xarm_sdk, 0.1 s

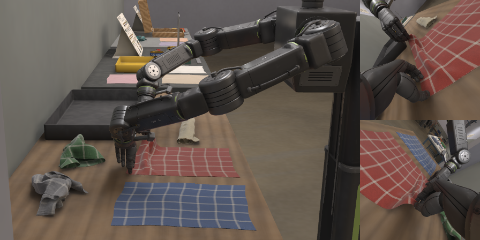R 548 -104 69, 11 0 -99, 0 100 0, 0, tips 14 37 102, 18 48 105, 3 47 105, -11 43 102, -23 45 92. L 590 83 13, 1 -3 -100, 0 100 -3, 32, tips 13 -17 104, 18 -62 106, 3 -61 105, -11 -62 102, -24 -63 92. Base. Camera 492 1520 570, -3 -96 -27, -100 3 1
right.set_servo_cartesian([548.4, -103.8, 68.6, -179.8, 6.1, -179.8])
right.set_gripper_position(0)
right.move_thumb(14.4, 36.9, 101.9)
right.move_index(17.7, 48.1, 105.0)
right.move_middle(3.4, 46.9, 104.8)
right.move_ring(-10.6, 42.9, 102.5)
right.move_little(-23.0, 44.5, 92.1)
left.set_servo_cartesian([590.3, 83.4, 13.3, -178.1, 0.4, -179.8])
left.set_gripper_position(336)
left.move_thumb(13.4, -17.1, 104.4)
left.move_index(18.0, -61.9, 105.6)
left.move_middle(3.4, -61.3, 105.3)
left.move_ring(-10.9, -61.6, 102.4)
left.move_little(-23.5, -63.1, 91.9)
base.move(0.0, 0.0, 0.0)

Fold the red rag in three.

right.set_servo_cartesian([548.8, -103.9, 68.5, -179.8, 6.1, -179.8])
right.move_thumb(14.6, 47.7, 97.1)
right.move_index(17.2, 38.8, 101.6)
right.move_middle(3.7, 42.7, 102.8)
right.move_ring(-10.6, 43.3, 102.5)
right.move_little(-23.1, 44.9, 92.1)
left.set_servo_cartesian([589.8, 82.6, 10.3, -177.7, 0.3, -179.9])
left.set_gripper_position(268)
left.move_thumb(12.9, -24.1, 103.4)
left.move_index(17.5, -56.9, 105.1)
left.move_middle(3.4, -59.3, 104.7)
left.move_ring(-10.9, -56.6, 102.4)
left.move_little(-23.5, -58.1, 91.9)
base.move(-0.1, -0.2, 0.0)
